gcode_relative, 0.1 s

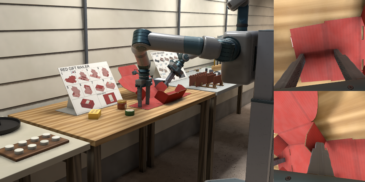R 640 -155 73, 28 58 -76, -30 -70 -64, 0. L 577 227 15, 0 0 -100, -1 -100 0, 76. Base. Camera -547 1949 534, 55 -81 -21, -83 -57 0

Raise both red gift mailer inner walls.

G4 P0
